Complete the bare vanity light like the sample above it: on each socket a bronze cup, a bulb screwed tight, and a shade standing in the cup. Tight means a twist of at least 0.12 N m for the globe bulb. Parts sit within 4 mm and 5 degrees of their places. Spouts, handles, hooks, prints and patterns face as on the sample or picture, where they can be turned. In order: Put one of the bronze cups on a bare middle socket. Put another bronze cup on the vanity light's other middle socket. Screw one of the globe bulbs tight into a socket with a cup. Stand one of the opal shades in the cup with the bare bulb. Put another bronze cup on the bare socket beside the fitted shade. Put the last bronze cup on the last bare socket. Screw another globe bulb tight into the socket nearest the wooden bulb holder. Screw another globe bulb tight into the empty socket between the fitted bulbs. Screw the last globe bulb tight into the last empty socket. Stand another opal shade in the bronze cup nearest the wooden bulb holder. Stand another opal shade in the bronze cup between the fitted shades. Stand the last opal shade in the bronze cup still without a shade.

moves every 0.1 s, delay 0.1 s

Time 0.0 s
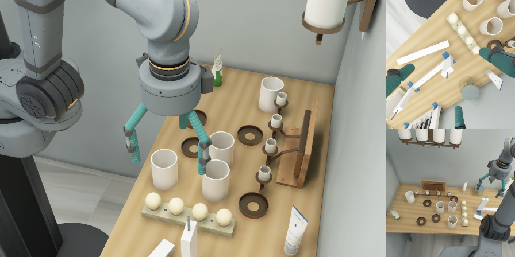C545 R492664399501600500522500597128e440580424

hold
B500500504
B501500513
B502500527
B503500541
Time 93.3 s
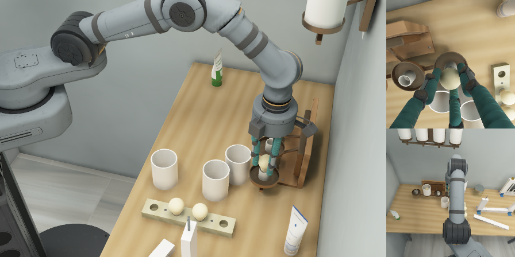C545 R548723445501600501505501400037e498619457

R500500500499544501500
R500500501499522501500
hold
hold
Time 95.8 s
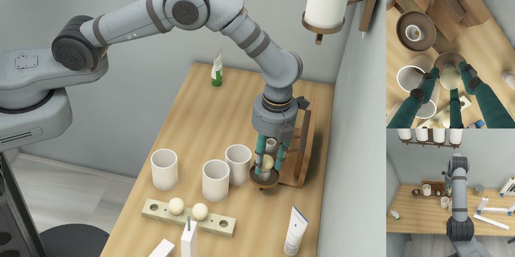C545 R548723445500600500597500475042e500616455

hold
R500500500500513500500
R500500500500535500500
R500500500500551500500
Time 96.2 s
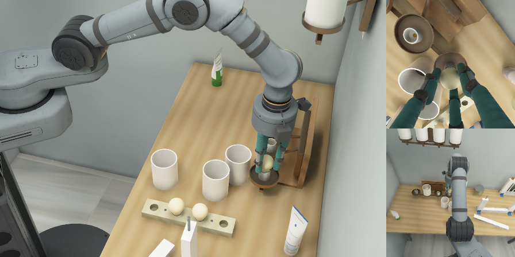C545 R548723445500600500592500462038e500617456

R500500500500556500500e499502501
R500500500500557500500
R500500500500557500500
R500500500499558500500
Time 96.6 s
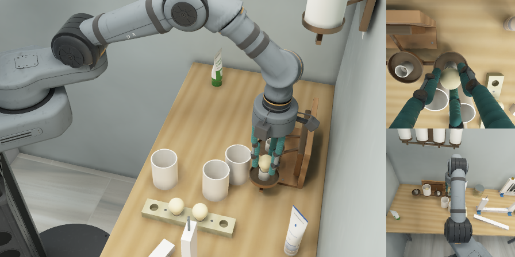C545 R548723445500600500536500407039e499618456

R500501500500558500500
R500501500500546499500
R500501500499524500507
hold
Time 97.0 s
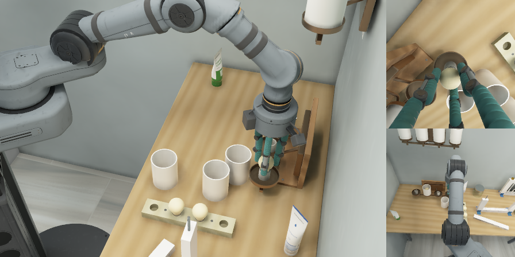C545 R548723445500600500469500405039e498619458

hold
hold
hold
hold
R500501500500501500513
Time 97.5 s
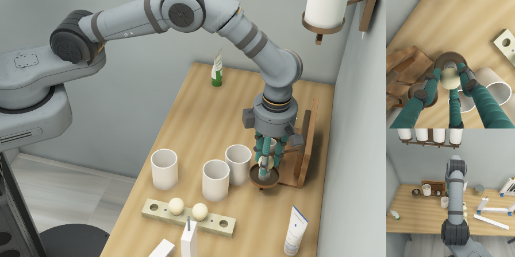C545 R548723445500600500466500406038e498620458

hold
hold
hold
hold
